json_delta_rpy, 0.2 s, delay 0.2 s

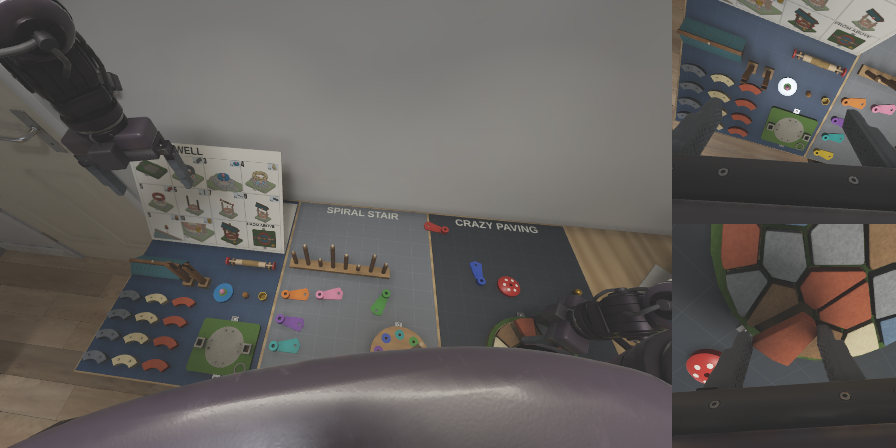R 196 -495 51, 13 12 -98, -68 73 0, 58. L 497 278 346, 0 0 -100, 0 -100 0, 110. Base. Head -8 56. Camera 124 -11 704, 55 -8 -83, -14 -99 0

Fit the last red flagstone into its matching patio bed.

{"right": {"position": {"x": 1.0, "y": 0.4, "z": -4.9}, "grip": 0.44}}
